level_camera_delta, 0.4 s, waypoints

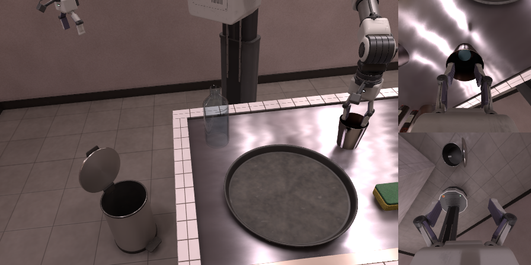R -524 465 1218, 0 100 0, -77 0 64, 96. L 429 602 754, 0 100 0, -76 0 65, 44. Camera 1643, -4 64 77, 100 6 0

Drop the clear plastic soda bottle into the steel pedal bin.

R500500500500500500500 L477448503499501502500
